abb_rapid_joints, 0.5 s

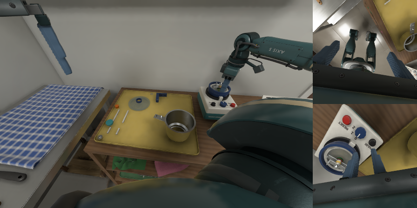R joints 55 106 -56 94 -81 88 -24, 294 -598 989, 1 0 -100, -25 97 0, 28. L joints 141 19 -100 91 138 -97 71, 350 32 1226, 0 0 -100, 0 -100 0, 110. Torso joints 376. Base. Head -35 42. Camera 97 -49 1311, 61 -42 -67, -57 -82 0
T_ROB_R: MoveAbsJ [54.9,105.9,-56.3,94.4,-80.9,88.4,-23.6], vmax, fine, tool0;
T_ROB_R: g_MoveTo 28.2;
T_ROB_L: MoveAbsJ [141.1,18.5,-100.2,90.9,138.2,-96.9,71.0], vmax, fine, tool0;
T_ROB_L: g_MoveTo 110.0;
Set_torso [376.3];
Set_base [0.0,0.0,0.0];
Set_head [-34.9,42.0];

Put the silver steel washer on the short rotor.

T_ROB_R: MoveAbsJ [54.9,105.9,-56.2,94.6,-80.9,88.5,-23.4], vmax, fine, tool0;
T_ROB_L: MoveAbsJ [141.1,18.6,-100.2,91.0,138.2,-96.8,71.0], vmax, fine, tool0;
Set_base [25.5,20.8,12.5];
